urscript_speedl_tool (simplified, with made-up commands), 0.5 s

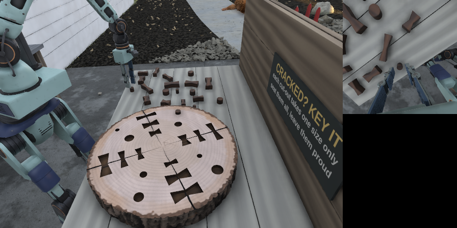R -258 516 1010, 0 100 -1, -41 -1 -91, 38. Base. Camera 574, -5 59 80, 100 8 0

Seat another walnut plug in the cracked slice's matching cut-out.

speedl(in_tool([-0.001, -0.001, 0.039, 0.00, -0.02, 0.02]), a=5)
rq_move(186)
set_base([0.000, 0.000, 0.000])
